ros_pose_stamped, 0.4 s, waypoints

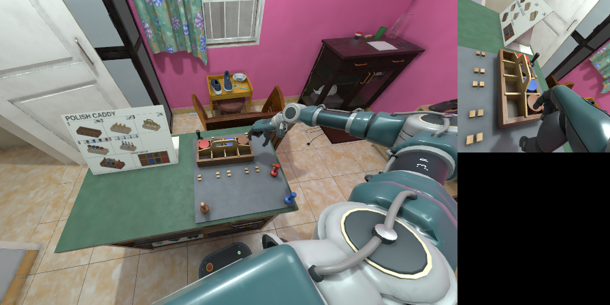R 496 -330 133, -4 7 -100, 77 63 2, 37, tips 15 11 124, 15 82 125, 6 43 74, -10 40 66, -22 39 59. Base. Head -22 55. Camera 120 -33 701, 53 -21 -82, -38 -93 0
pose: {position: {x: 0.4957, y: -0.3300, z: 0.1331}, orientation: {x: -0.428, y: -0.903, z: -0.025, w: 0.033}}
gripper: {position: 0.0368}
thumb: {thumb_x: 0.0153, thumb_y: 0.0108, thumb_z: 0.1243}
index: {index_x: 0.0145, index_y: 0.0819, index_z: 0.1252}
middle: {middle_x: 0.0061, middle_y: 0.0434, middle_z: 0.0738}
ring: {ring_x: -0.0098, ring_y: 0.0402, ring_z: 0.0657}
little: {little_x: -0.0216, little_y: 0.0394, little_z: 0.0594}
base: {forward: 0.0000, left: 0.0000, turn_left: 0.000}
head: {pan: -0.385, tilt: 0.960}

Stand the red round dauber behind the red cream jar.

pose: {position: {x: 0.4031, y: -0.3526, z: 0.1357}, orientation: {x: -0.408, y: -0.892, z: 0.077, w: -0.176}}
gripper: {position: 0.0373}
thumb: {thumb_x: 0.0152, thumb_y: 0.0113, thumb_z: 0.1243}
index: {index_x: 0.0146, index_y: 0.0814, index_z: 0.1252}
middle: {middle_x: 0.0061, middle_y: 0.0440, middle_z: 0.0732}
ring: {ring_x: -0.0099, ring_y: 0.0399, ring_z: 0.0660}
little: {little_x: -0.0208, little_y: 0.0395, little_z: 0.0595}
head: {pan: -0.383, tilt: 0.960}
